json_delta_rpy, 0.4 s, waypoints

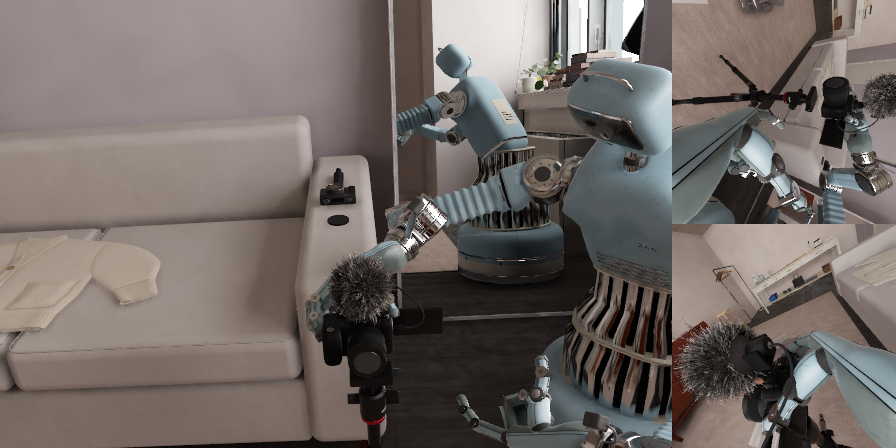R 801 -200 738, 55 74 -39, 73 -66 -21, 108, tips 16 25 127, 24 148 128, 6 151 127, -12 154 122, -27 146 107. L 699 24 667, -65 -67 36, -33 68 66, 76, tips 17 -24 126, 26 -170 121, 6 -63 69, -9 -58 62, -21 -58 57. Camera 1366 387 1296, -61 -67 -43, -71 70 -6

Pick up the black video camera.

{"right": {"position": {"x": 7.0, "y": 22.2, "z": -9.9}, "rotation": {"roll": 0.3, "pitch": -0.2, "yaw": 0.2}, "grip": 0.86, "thumb": {"thumb_x": 0.8, "thumb_y": 20.0, "thumb_z": 3.2}, "index": {"index_x": -0.6, "index_y": -17.4, "index_z": 2.7}, "middle": {"middle_x": 0.4, "middle_y": -12.4, "middle_z": 1.5}, "ring": {"ring_x": 0.2, "ring_y": -5.8, "ring_z": 1.9}, "little": {"little_x": -0.1, "little_y": 0.0, "little_z": 0.0}}, "left": {"position": {"x": -0.5, "y": -0.1, "z": 0.5}, "rotation": {"roll": 0.0, "pitch": 0.0, "yaw": -0.1}, "thumb": {"thumb_x": -0.2, "thumb_y": 1.3, "thumb_z": -0.4}, "index": {"index_x": 0.1, "index_y": -0.1, "index_z": -0.1}, "middle": {"middle_x": 0.0, "middle_y": 0.5, "middle_z": 0.6}, "ring": {"ring_x": -0.3, "ring_y": 0.2, "ring_z": 0.5}, "little": {"little_x": 0.7, "little_y": -0.3, "little_z": -0.2}}}
